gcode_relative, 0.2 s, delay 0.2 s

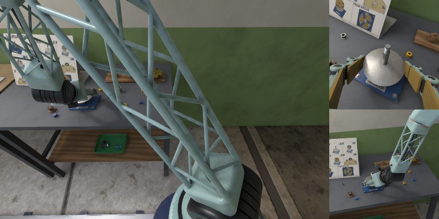R 800 174 56, 70 -19 -69, -27 -96 -1, 110. Base. Camera 44 163 607, 55 -40 -74, -59 -81 0

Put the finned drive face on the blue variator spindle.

G91 G1 X0.0 Y0.0 Z0.0 A0.0 B0.0 C0.0 S126.4
